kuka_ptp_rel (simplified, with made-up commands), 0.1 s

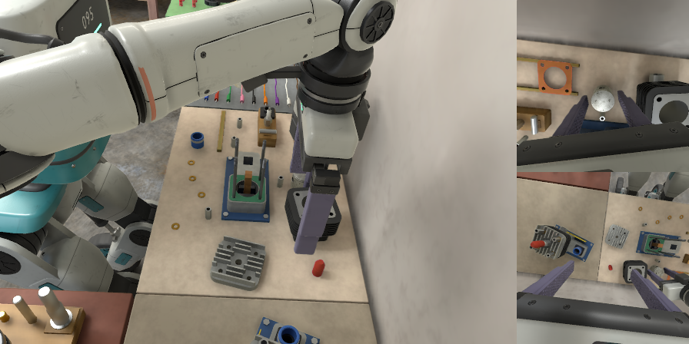R joints 129 42 -117 82 -63 95 -145, 500 -280 256, 0 0 -100, 0 100 0, 128. L joints 99 -4 -120 53 -64 72 -114, 554 -9 32, 0 0 -100, 27 -96 0, 67. Torso joints 279. Base. Camera 417 -621 644, 4 71 -70, 100 2 8

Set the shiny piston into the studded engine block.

L: PTP_REL {A1 -0.07, A2 0.05, A3 -0.03, A4 0.03, A5 -0.05, A6 -0.07, A7 -0.01}
L: GRIP(34.2)
